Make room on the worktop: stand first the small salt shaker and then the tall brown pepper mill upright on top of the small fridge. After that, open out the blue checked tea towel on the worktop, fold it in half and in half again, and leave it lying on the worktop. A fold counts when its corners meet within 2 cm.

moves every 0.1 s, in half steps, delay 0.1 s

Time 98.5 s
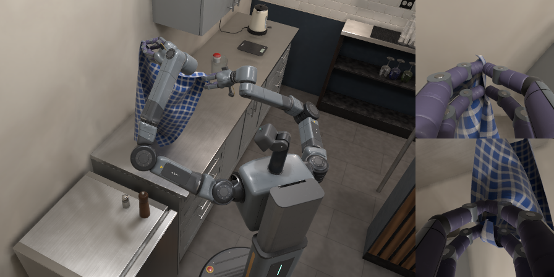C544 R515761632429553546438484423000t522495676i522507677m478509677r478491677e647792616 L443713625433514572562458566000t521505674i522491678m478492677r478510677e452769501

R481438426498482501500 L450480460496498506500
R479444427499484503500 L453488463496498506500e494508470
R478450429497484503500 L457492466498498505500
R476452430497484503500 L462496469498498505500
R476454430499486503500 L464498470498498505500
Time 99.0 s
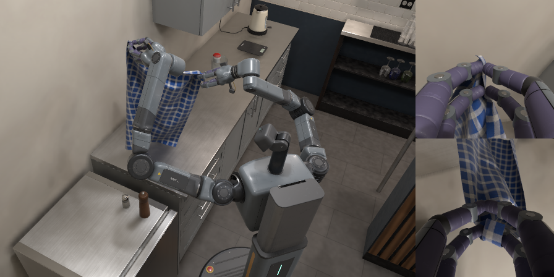C544 R509746611422553533451481415000t522495676i522507677m478509677r478491677e637784614 L430710615431514571563463568000t521505674i522491678m478492677r478510677e450772493

R475456428498486501500 L464498470498498505500
R473456429498486501500 L462498471496498506500
R474454431497486503500 L462498469
R476454430497486503500 L464498470498500505500
R476456430499486503500 L464498470498498505500
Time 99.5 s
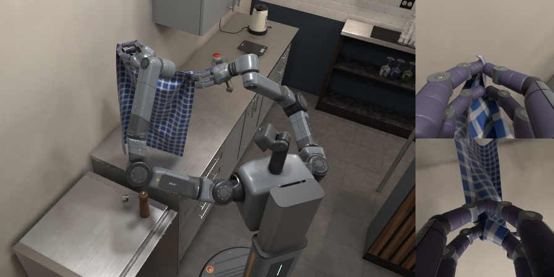C544 R501734592418552521463479410000t522495676i522507677m478509677r478491677e626775611 L420710606430512570564468570000t520505674i522491678m478492677r478510677e449777487

R476456430499488503500 L465498472498498505500
R475458434499488503500 L466498474498498505500
R476460436499488503500 L471498476497500503500
R478462442499490503500 L473498478497500503500
R482466447499490503500 L476498481497498503500
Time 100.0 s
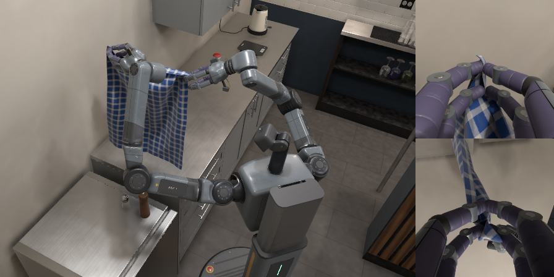C544 R494722573415552512473477406000t522495676i522507677m478509677r478491677e616766604 L411709599429512569564472571000t520505674i522491678m478492677r478510677e448780483

R483470451499492503500e480474479 L479500482499498503500
R483470457499492503500 L482500485499500503500
R484472459499492503500 L483498487499500504500
R484474461499494503500 L483498487499498503500
R486474460499494503500 L483502489499498503500
